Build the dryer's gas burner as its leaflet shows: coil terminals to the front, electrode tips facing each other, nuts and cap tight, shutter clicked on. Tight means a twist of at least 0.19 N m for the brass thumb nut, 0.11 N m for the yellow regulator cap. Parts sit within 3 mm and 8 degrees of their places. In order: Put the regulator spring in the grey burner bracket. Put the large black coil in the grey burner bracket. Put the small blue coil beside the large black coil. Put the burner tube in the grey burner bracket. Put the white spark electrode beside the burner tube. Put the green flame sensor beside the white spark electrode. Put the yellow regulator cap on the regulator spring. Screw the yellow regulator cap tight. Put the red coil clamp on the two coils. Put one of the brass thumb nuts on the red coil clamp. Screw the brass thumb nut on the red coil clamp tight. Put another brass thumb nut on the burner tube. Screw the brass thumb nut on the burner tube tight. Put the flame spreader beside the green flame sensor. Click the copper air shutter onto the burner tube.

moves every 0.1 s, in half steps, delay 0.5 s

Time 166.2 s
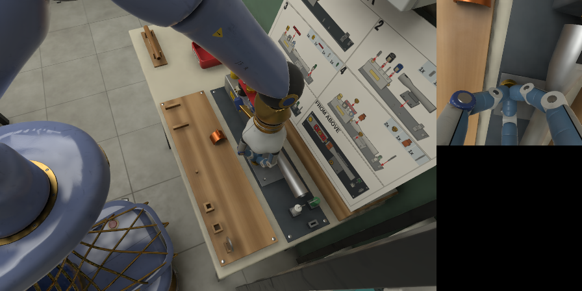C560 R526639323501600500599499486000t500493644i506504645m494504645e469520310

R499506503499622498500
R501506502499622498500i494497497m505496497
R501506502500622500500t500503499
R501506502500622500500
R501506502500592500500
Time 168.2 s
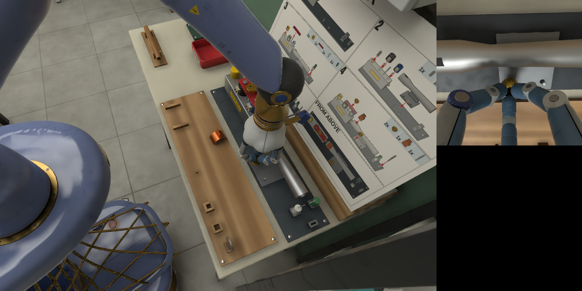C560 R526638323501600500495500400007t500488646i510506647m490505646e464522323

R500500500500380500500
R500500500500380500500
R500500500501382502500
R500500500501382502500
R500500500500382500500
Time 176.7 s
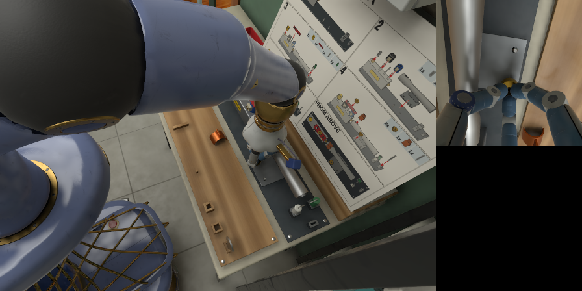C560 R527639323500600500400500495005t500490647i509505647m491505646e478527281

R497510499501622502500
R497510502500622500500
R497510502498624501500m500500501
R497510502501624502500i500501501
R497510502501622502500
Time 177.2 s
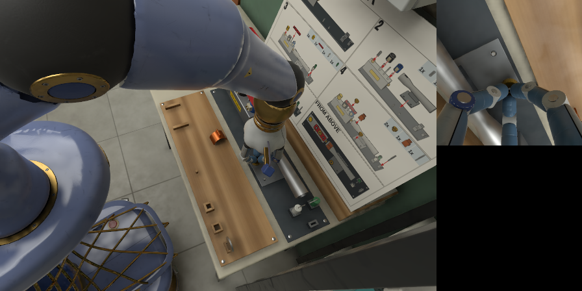C560 R527639323500600500430500571005t500490646i509505646m491505646e476523289

R497510502501622502500
R497510502500622500500
R498510501500622500500
R499510503501622502500
R499510503501622502500
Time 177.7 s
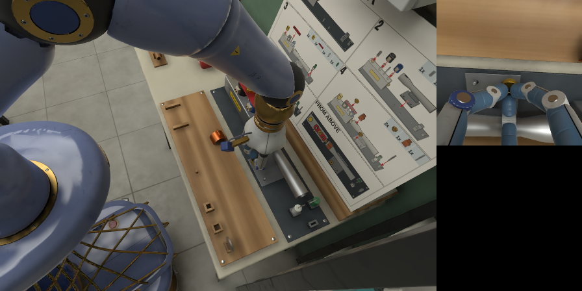C560 R527639323501600500519500598005t500489646i509505646m491505646e473521297

R499510503500622500500m500501501
R499510503500622500500t500499501
R499510503500622500500
R499510503500622500500
R499510503500622500500m500501500
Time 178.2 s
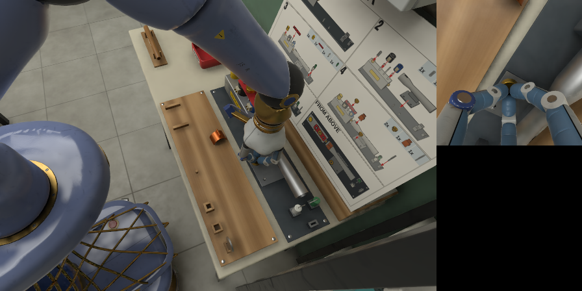C560 R526639323501600501598499520004t500490647i509505647m491505647e470520308

R501510502500622500500t500498500
R501510502500622500500i501502500
R501510502500622500500t500497500
R501508502499622498500i501502501m499501501
R501508502499622498500t500498501
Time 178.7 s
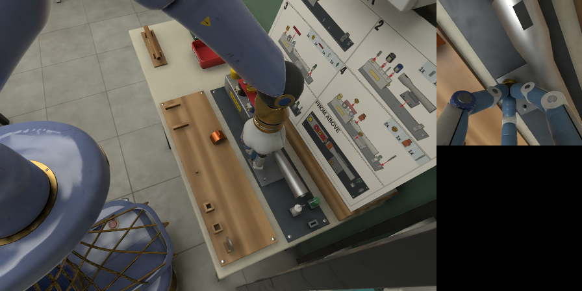C560 R526639323501600500572500431004t500490647i509505647m491505647e467521316

R501508502500616500500t500501500i498500499m502498499
R501508502500576500500t500505498i494497497m506496497
Rt500507497i491496495m508494495
hold
Rt500504498i494497497m506495496
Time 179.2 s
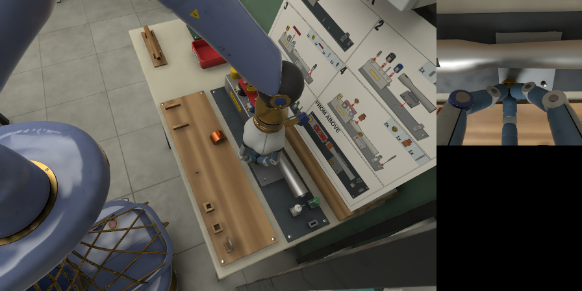C560 R526640323501600500464500407005t500489646i509505646m492506646e463525328

R504504499i495497497
R504498499t500501499i497498498m504496498
R504492499500496500500t500498501i501501500m499499500
R503490501500456500500t500495502i504503502m496501502
R500494500500410500500i504503502m496502502
R500498500502386499500
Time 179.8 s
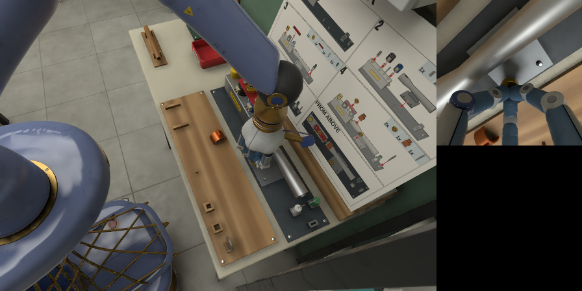C560 R526640323500600500428500430000t500492645i506504645m493505645e463526331

R500500500502382499500t500499500m499500500
R500498500500382500500t500504499i496497498m505497498
R500498500500380500500t500502500i499499500m501499500
R500498500500380500500t500503499i496498498m504498498
R500500500500382500500t500499501i501501501m499501501
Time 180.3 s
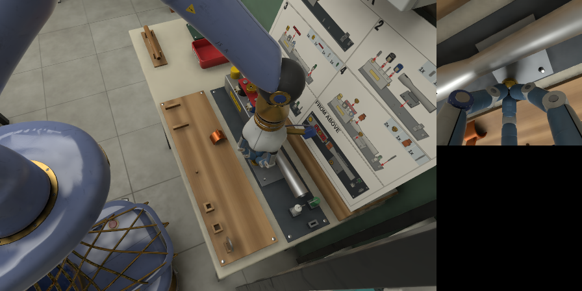C560 R526639323500600499463499407007t500488646i510506646m490506646e464524327

R500500500500382500500
R502500499501382502500
R500500500501382502500
R500500500501382502500
R500500500500382500500
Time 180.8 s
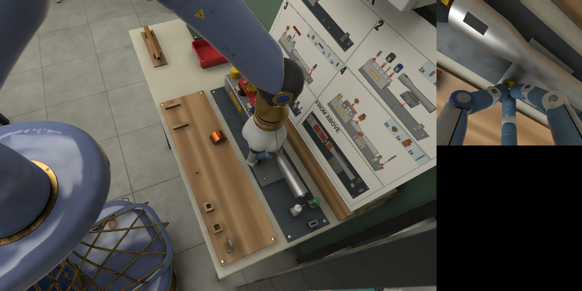C560 R526638323501600500564499423002t500490646i508505645m492504646e466520317

R499500498500382500500
R499500498500382500500
R500500500501382502500
R500500500501380502500
R500500500500380500500
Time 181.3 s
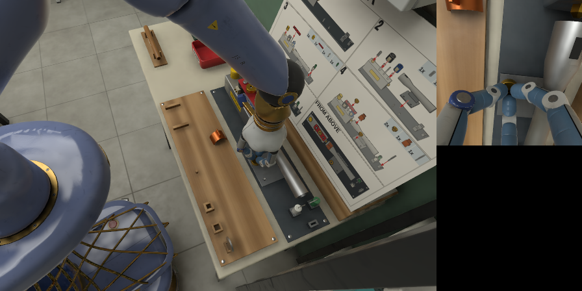C560 R526638323501600500600499509005t500489647i509505646m492505646e469519309

R500500500500382500500e513510458
R500500500500382500500
R500500500500382500500
R498500501501382502500
R498500501501382502500
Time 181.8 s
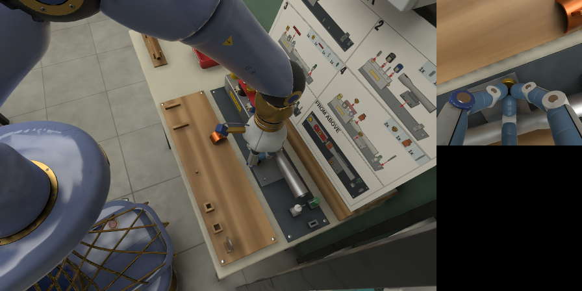C560 R526638323500600501539500592005t500489647i509505646m492505646e472520299

R500500500500382500500
R500502500500382500500
R500502500500388500500
R500508500500428500500
R500514500502480499500
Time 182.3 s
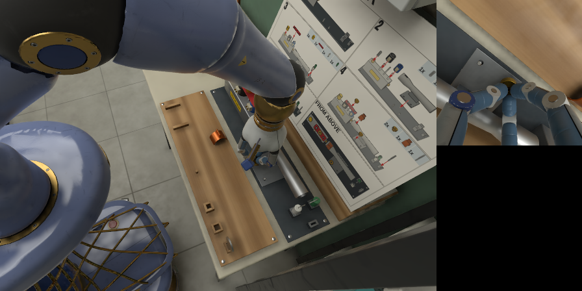C560 R526638323500600500430500571005t500489647i509505646m492505646e476524287

R500514500502544499500
R497512499501592502500
R497512499499616503500m499500500
R497512499498622501500m498500501
R497512499498624501500
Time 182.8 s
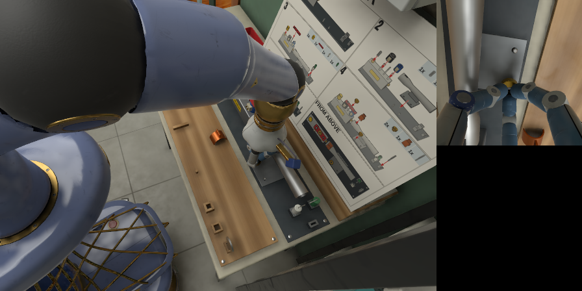C560 R526639323500600499400500495005t500490646i509505646m492505646e478527282

R497512499501624502500i500500501
R497512499501622502500m498500501
R498512501501622502500
R497512502499622503500
R498512501501622502500m498501501
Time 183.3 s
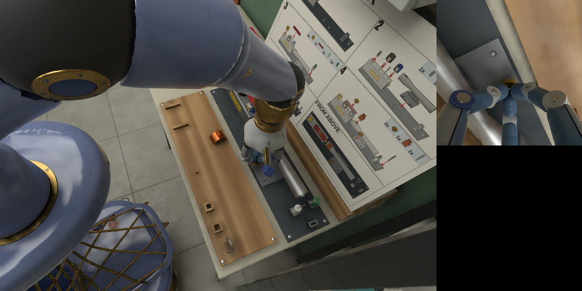C560 R527639323501600500429501571004t500490646i509505646m492505646e475523290

R498512501500622500500
R498512501500622500500t500499501
R498512501500622500500i502501501
R499512503500622500500
R499512503500622500500
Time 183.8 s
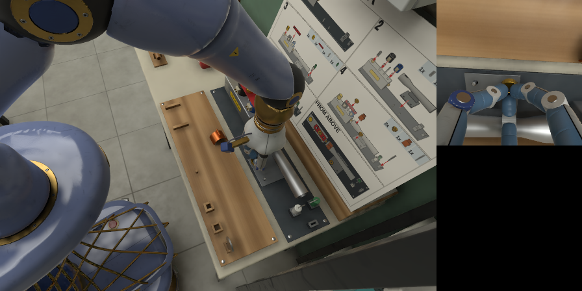C560 R527639323500600500529499596004t500490646i508505646m491505646e473521299

R499512503500622500500
R499512503500622500500m498501502
R499512503500622500500i503500502
R499512503500622500500t500498502
R501512502500624500500
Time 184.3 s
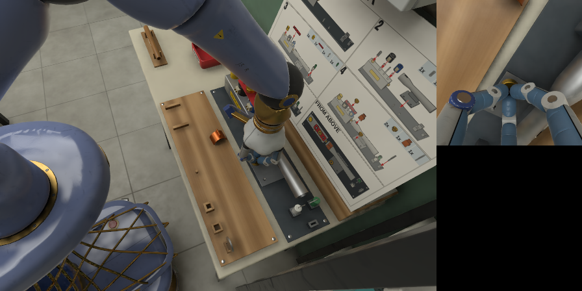C560 R526639323501600500598499520004t500490646i508505646m491505646e469520309

R502512503500624500500
R501512502499622498500t500497501m497501501
R501512502499622498500
R502512503500622500500i503501501m496500501
R501512502500622500500t500497501i503503501
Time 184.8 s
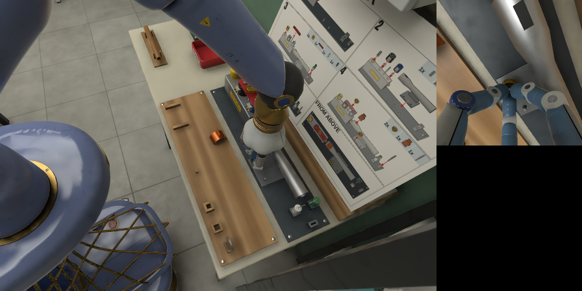C560 R526639323501600500572500431004t500490646i508505646m492505646e467521317

R501512502500614500500t500497501i502504501
R501512502500576500500i501505502m495496502
R501510502t500496502
Ri500506502m495496502
Ri500507502m494496502
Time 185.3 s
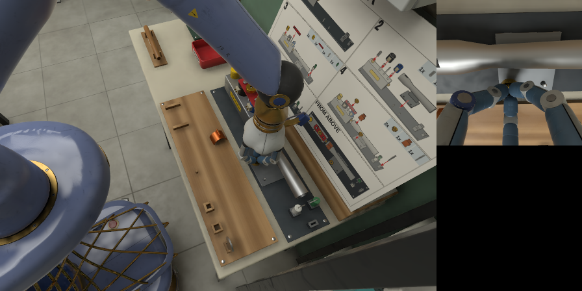C560 R526640323500600500464500407005t500490646i510502646m492508646e464525329

Ri500508502m494495502
R501500502
R501490502499498498500t500493502i503509502m491497502
R501490502499480498500t500488501i509509501m487503501
R501492502501456497500t500488499i512506499m488508499
R500496500501426497500t500493499i509501499m494508499
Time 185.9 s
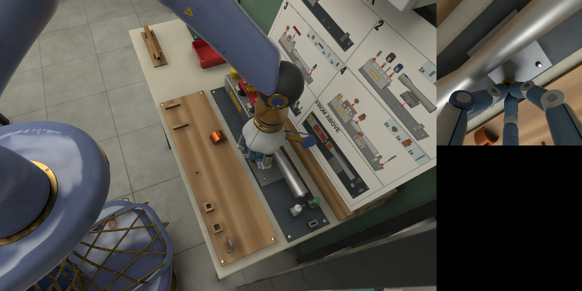C560 R526640323500600500428500431005t500490646i510503646m492506646e463527331

R501498497502402496500t500497499i505499499m499506499
R499498498502388496500
R499498498501384494500
R500496500500382493500
R500498500498382494500
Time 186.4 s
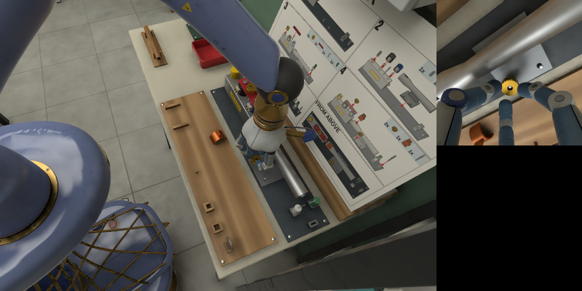C560 R526638323501600500440501420026t500479648i516513648m480506648e462525330

R500498500497384492500
R500498500497384492500
R499498498497382492500
R499498498496382491500
R499498498496382491500
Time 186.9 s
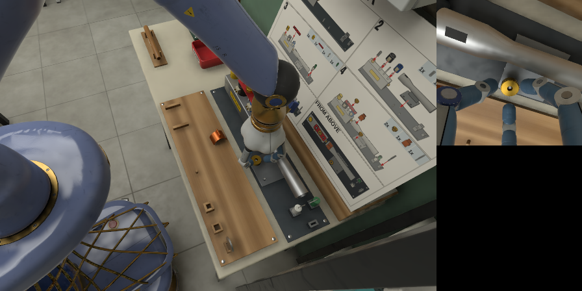C560 R526637323505600503543501409032t500476647i520512647m479512647e464519318

R500500500493384490500
R500506500493394490500
R500512500494410492500
R499524498497446495500
R500534500499480498500t500504500i497498500m503498500
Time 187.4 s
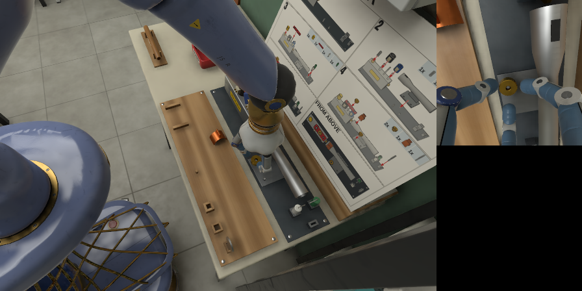C560 R526637323508599506599492493032t500476647i520512647m479512647e466516306

R498526501t500506500i495497500m505497500
Rt500506500
Rt500506500i495497500m505497500
R500500500t500501500i495497500m501499500
Rt500502499i498499499m503498499
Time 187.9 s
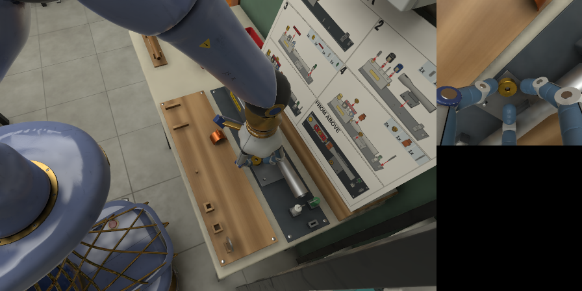C560 R526641323510599508577487563032t500476647i520512647m479512647e470518300

Rt500511495i488493494m513492493
Rt500518491i480488487m522487487
R500500500500504500500t500519491i479488487m523487486
R501500502500522500500i480488487m522487486
R501498502500544500500t500517491
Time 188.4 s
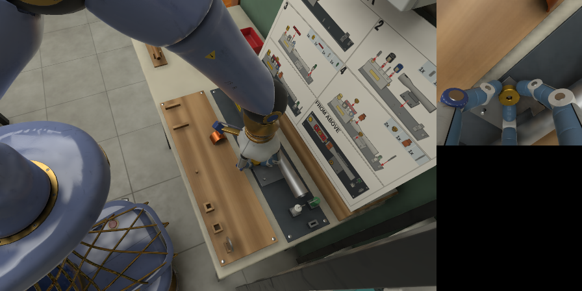C560 R526643323510599508577487563020t500482647i515509647m484510647e470519300

R499498503500554500500t500518491i478488486m522485486
R499498503502556499500t500521489i474488483m523483483
R499498503502558499500t500523487i472487481m525481481
R499498503500554500500t500524486i470487479m526480479
R501498502499536498500i470489480m525478480
Rt500518491i477495487m518479486
Ri476497488m517477486
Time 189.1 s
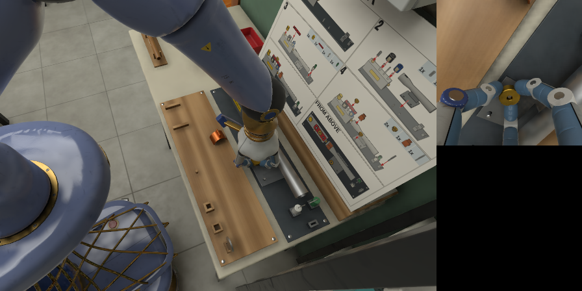C560 R526643323511599505592488537019t500483647i516507647m486511647e469518306

R502498499500500500500t500519489i473496485m520475482
Rt500522488i471495483m522473480
Rt500523487i470494481m524472478
R501498497500504500500i469495481m523472478
R501498497500516500500
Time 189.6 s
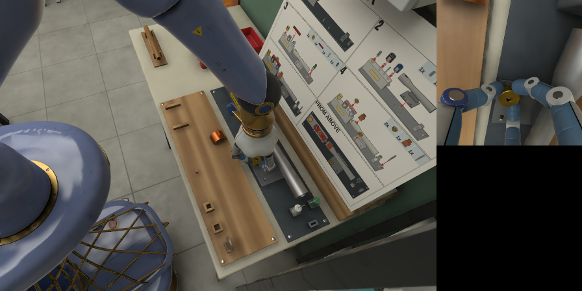C560 R526643324513599501599487507018t500483646i515504646m487514647e467519312

R501498497500528500500
R501498497499522498500i469496482m522471478
hold
R501498497500504500500i469498482m522470478
hold
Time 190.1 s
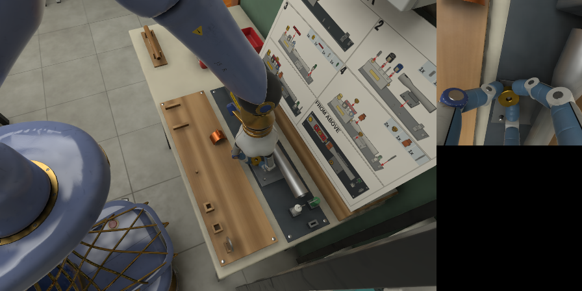C560 R526643324512599501599488506018t500483646i515504645m486513647e467519312

Rt501523487m522469477
R500500500500500500500
Rt501523487i469498482m522469477
hold
Rt501523487i470499482
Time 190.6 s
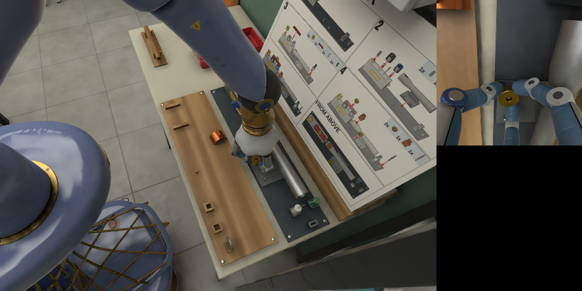C560 R526643324512599500599488494018t500483646i515505646m486513647e466519314

R500500500500500500500
Rt501523487i470499483m522468476
hold
hold
Rt501522488i472498484m524470476
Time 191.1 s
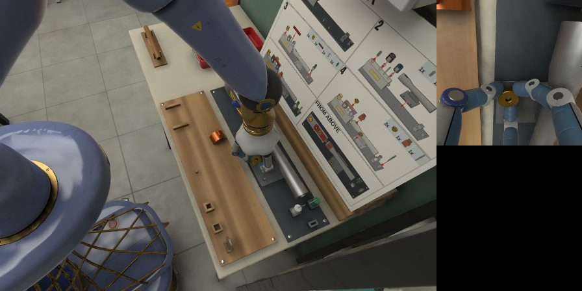C560 R526643324512599500599488495018t500483646i514506645m485512647e467519314

Rt500511495i487497494m513484491
Rt500499500i500500501m501500500
Ri501501500m499500500
Rt500498500i501502500m498500500
Rt500498500i501502499m498500500
Rt500497499i502503499m497500499
Rt500496500i505505500m496500499
Ri506506501m497499499
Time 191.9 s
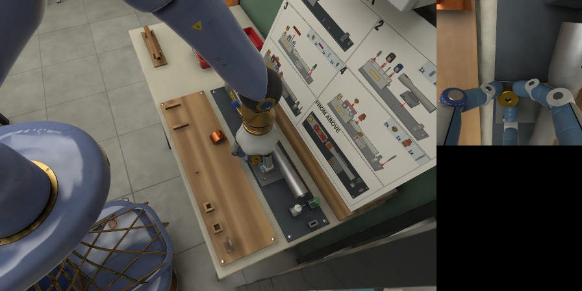C560 R526643324512599499599488495022t500481647i515506646m483514648e466519314

Ri506507502m499499500
Ri506508502
R503498501502476499500i507508502
R503498498502436499500i507508502
R502498496500406500500i508507502
R501498497500398500500i505504501m501499500
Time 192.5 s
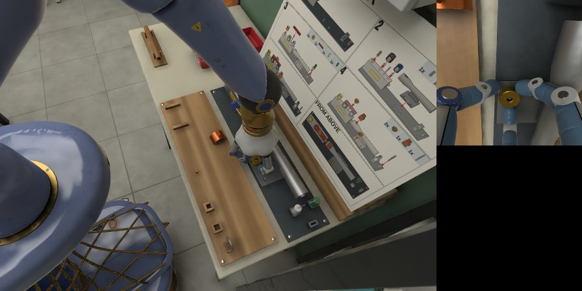C560 R526643324512599500599488495029t500477646i518508645m479513647e467519314

R502498499500424500500t500505500i497497500m505497500
R502498499500464500500i495495499
R500500500m505497500
Rt500499500i495496500m505497500
Rt500499500i496497500m501499500
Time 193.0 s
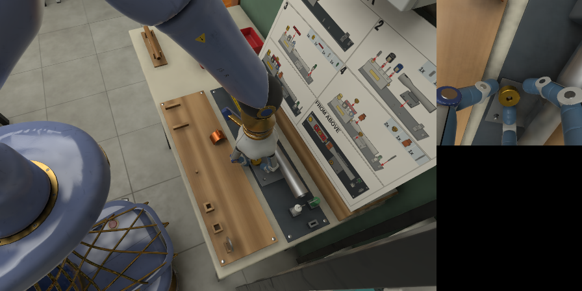C560 R526643323511599505590487541035t500477646i524516647m479512647e470518303

Ri496497500
Ri495497500m500500499
Ri495497500
Rt500501500i499499500m503498499
Rt500509496i489494493m513492493
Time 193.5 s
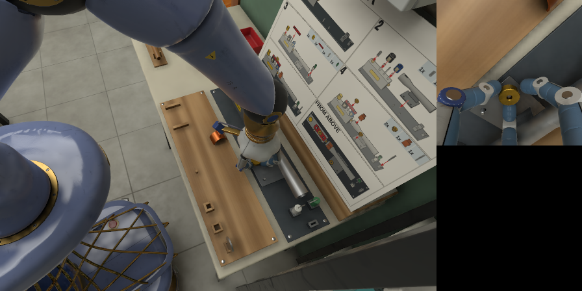C560 R526643323510599508577487562026t500480647i519512647m484510648e470519300

Rt500517492i480489487m522487487
Rt500517491i479488486m523486485
R500498500500514500500t500515493i480489488m522487487
R498498501500536500500t500517492i477488486m524485485
R498498501500550500500t500515493i479490488m521486487
R498498501500556500500m520485487
R500498500500556500500t500514493i479493488m520483486
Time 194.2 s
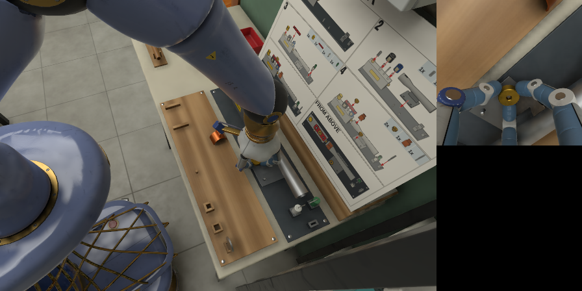C560 R526643323510599508577487562020t500482646i515508646m485509647e471519300

R500498500500556500500i478495488m518481486
R500498500499542498500t500517492i475494486m519478484
R500498500499522498500t500519490i472494483m521476481
R500498500t500521489i469493481m523474479
hold
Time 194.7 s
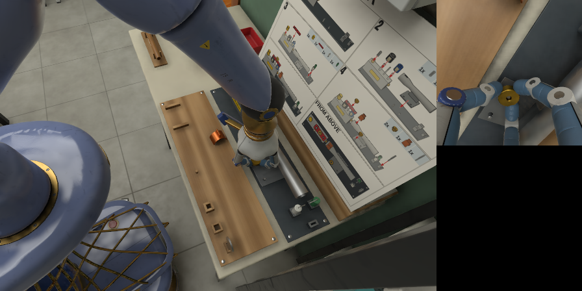C560 R526643323512599504594487531019t500482646i516505646m487513647e468518308

Ri469495482m523473479
R499498498500510500500i469496482m523472478
R499498498500524500500
R499498498500526500500
Ri470498483m522470478
